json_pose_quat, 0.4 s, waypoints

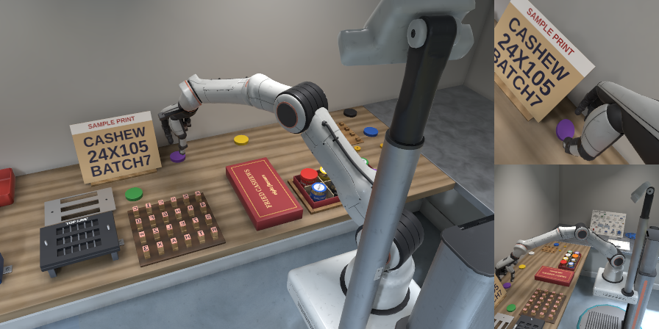R 803 332 62, 0 -1 -100, 96 27 -1, 39, tips 21 25 177, 21 108 178, 9 62 105, -14 57 94, -31 56 84. Camera -435 537 914, 74 -29 -61, -35 -93 1
{"arm": {"position": [0.803, 0.332, 0.062], "rotation": [0.000, 0.604, 0.797, -0.004], "gripper": 0.039, "thumb": [0.021, 0.025, 0.177], "index": [0.021, 0.108, 0.178], "middle": [0.009, 0.062, 0.105], "ring": [-0.014, 0.057, 0.094], "little": [-0.031, 0.056, 0.084]}}

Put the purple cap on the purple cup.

{"arm": {"position": [0.803, 0.330, 0.062], "rotation": [0.000, 0.604, 0.797, -0.003], "middle": [0.009, 0.062, 0.104], "ring": [-0.014, 0.057, 0.093], "little": [-0.030, 0.056, 0.084]}}
